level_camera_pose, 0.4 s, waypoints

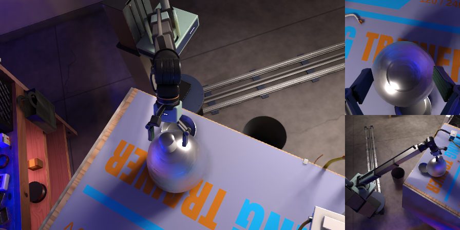R -159 889 347, -13 79 -60, -97 2 24, 96. Base. Camera 2446, -15 89 44, 99 16 0
R460722337487579440403502524096 B500500500

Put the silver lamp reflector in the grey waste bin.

R460724335487579440403503524096
